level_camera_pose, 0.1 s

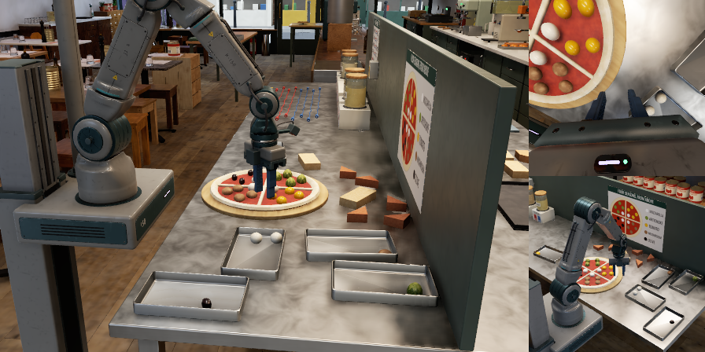R 2 475 1226, 1 100 0, 61 0 -80, 40. Base. Camera 564, 0 34 94, 100 0 0
R500619556501600500561500420040 B500500500

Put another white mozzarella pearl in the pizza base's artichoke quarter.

R498620543501600500560500420040
